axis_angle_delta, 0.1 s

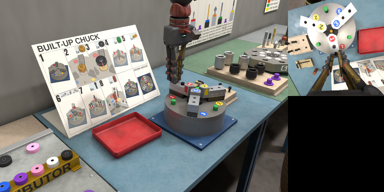R 546 248 151, 0 0 -100, -4 100 0, 17. Camera -93 780 507, 75 -47 -47, -53 -85 1

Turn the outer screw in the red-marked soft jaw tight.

position: 0.0 0.3 -0.1; rotation: 0.00 0.00 1.00 24.0; gripper: 0.0
